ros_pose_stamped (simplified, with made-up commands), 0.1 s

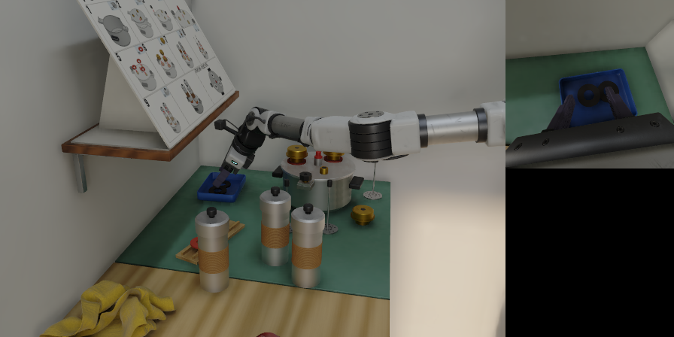R 1023 -133 58, 59 -10 -80, 13 -97 22, 57. Base. Camera 466 1092 633, 33 -86 -38, -94 -35 -1
pose: {position: {x: 1.0234, y: -0.1331, z: 0.0578}, orientation: {x: 0.944, y: 0.097, z: 0.302, w: 0.086}}
gripper: {position: 0.0572}
base: {forward: 0.0000, left: 0.0000, turn_left: 0.000}

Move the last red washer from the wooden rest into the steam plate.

pose: {position: {x: 0.9897, y: -0.1017, z: 0.0806}, orientation: {x: 0.944, y: 0.156, z: 0.287, w: 0.052}}
